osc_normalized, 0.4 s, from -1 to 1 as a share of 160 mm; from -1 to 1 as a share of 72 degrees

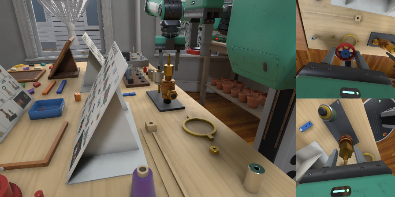R 381 -129 163, 0 0 -100, -96 27 0, 49. L 382 118 272, -1 0 -100, 0 -100 0, 59. Base. Camera 607 578 344, -18 -90 -40, -98 20 0

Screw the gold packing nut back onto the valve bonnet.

[-0.004, -0.001, -0.002, -0.001, -0.005, 0.699, 0.11, 0.000, 0.000, 0.000, 0.000, 0.000, 0.000, 0.11, 0.000, 0.000, 0.000]
